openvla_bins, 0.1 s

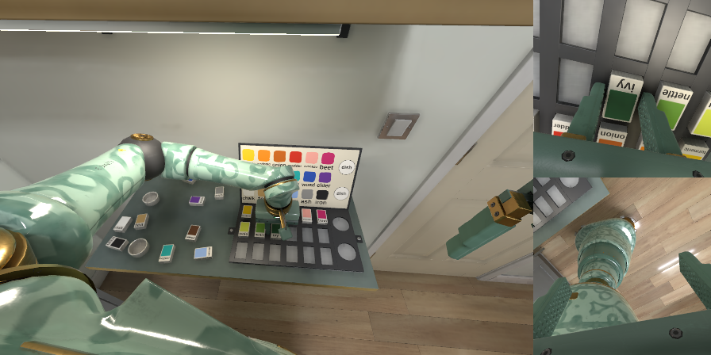R 274 97 211, 0 70 72, 91 29 -28, 110. L 28 157 599, 0 69 72, -100 -5 4, 36. Base. Head 24 46. Camera 565, 0 -69 -72

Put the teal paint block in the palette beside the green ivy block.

128 128 128 128 128 128 255 128 126 126 128 128 128 102 128 128 128 128 128
